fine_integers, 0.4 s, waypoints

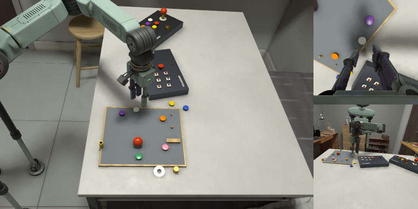R 714 -56 60, 1 0 -100, -56 83 0, 34. Camera 649 -707 789, 13 64 -76, 99 -11 7
71393,-5600,5973,-9179,29983,14,3432

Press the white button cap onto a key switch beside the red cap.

70125,-7715,4893,-9739,29883,94,3431
